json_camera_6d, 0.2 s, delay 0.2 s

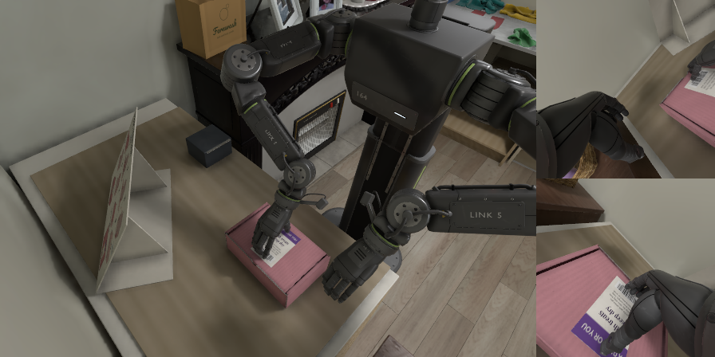R 19 166 840, -2 68 73, -65 55 -53, 81, tips 13 -11 103, 18 86 105, 3 84 105, -11 86 102, -23 84 88. L 148 202 654, -2 68 74, 85 -38 37, 53, tips 13 -7 105, 18 -72 106, 3 -72 105, -11 -73 102, -23 -74 92. Base. Camera 824, 2 -68 -73
{"right": {"position": [0.019, 0.166, 0.840], "rotation": [0.757, 0.488, -0.434, -0.653, 0.545, -0.526], "gripper": 0.081, "thumb": [0.013, -0.011, 0.103], "index": [0.018, 0.086, 0.105], "middle": [0.003, 0.084, 0.105], "ring": [-0.011, 0.086, 0.102], "little": [-0.023, 0.084, 0.088]}, "left": {"position": [0.148, 0.202, 0.654], "rotation": [-0.530, -0.631, 0.567, 0.848, -0.379, 0.371], "gripper": 0.053, "thumb": [0.013, -0.007, 0.105], "index": [0.018, -0.072, 0.106], "middle": [0.003, -0.072, 0.105], "ring": [-0.011, -0.073, 0.102], "little": [-0.023, -0.074, 0.092]}, "base": [0.000, 0.000, 0.000]}

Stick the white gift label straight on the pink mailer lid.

{"right": {"position": [0.019, 0.167, 0.842], "rotation": [0.757, 0.489, -0.434, -0.653, 0.543, -0.527], "gripper": 0.081, "thumb": [0.012, -0.008, 0.104], "index": [0.018, 0.086, 0.105], "middle": [0.004, 0.088, 0.105], "ring": [-0.011, 0.087, 0.102], "little": [-0.023, 0.086, 0.087]}, "left": {"position": [0.148, 0.202, 0.653], "rotation": [-0.530, -0.630, 0.567, 0.847, -0.379, 0.371], "gripper": 0.053, "thumb": [0.013, -0.007, 0.105], "index": [0.018, -0.072, 0.105], "middle": [0.003, -0.072, 0.105], "ring": [-0.011, -0.072, 0.102], "little": [-0.023, -0.075, 0.092]}, "base": [0.000, 0.000, 0.000]}
